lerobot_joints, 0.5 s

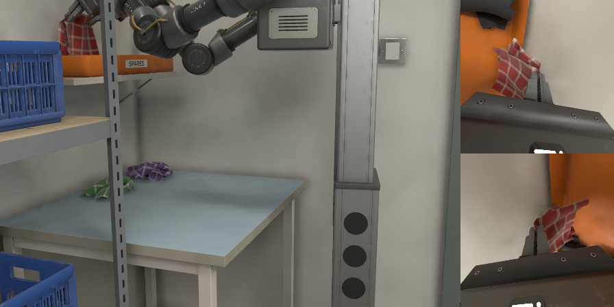R joints 52 -8 -1 97 5 -94 -91, 738 -176 1353, 81 15 -57, -58 7 -81, 3. L joints 62 -17 -23 74 -6 -82 -63, 752 -63 1358, 77 -25 -58, 58 -7 81, 3. Torso joints 944. Base. Camera -79 1489 1236, 21 -96 -18, -98 -21 -1
{"right_j1.pos": 51.9, "right_j2.pos": -8.4, "right_j3.pos": -0.9, "right_j4.pos": 97.2, "right_j5.pos": 5.4, "right_j6.pos": -94.3, "right_j7.pos": -90.8, "right_grip.pos": 3, "left_j1.pos": 61.7, "left_j2.pos": -17.2, "left_j3.pos": -22.9, "left_j4.pos": 73.6, "left_j5.pos": -5.8, "left_j6.pos": -82.3, "left_j7.pos": -63.2, "left_grip.pos": 3, "t1.pos": 944.1, "forward.pos": 0.0, "left.pos": 0.0, "turn_left.pos": 0.0}

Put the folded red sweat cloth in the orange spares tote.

{"right_j1.pos": 49.3, "right_j2.pos": -8.2, "right_j3.pos": -1.1, "right_j4.pos": 96.5, "right_j5.pos": 5.2, "right_j6.pos": -92.9, "right_j7.pos": -90.0, "right_grip.pos": 0, "left_j1.pos": 59.8, "left_j2.pos": -16.5, "left_j3.pos": -24.5, "left_j4.pos": 72.7, "left_j5.pos": -5.6, "left_j6.pos": -81.2, "left_j7.pos": -62.3, "left_grip.pos": 0, "t1.pos": 944.0, "forward.pos": 0.0, "left.pos": 0.0, "turn_left.pos": 0.0}
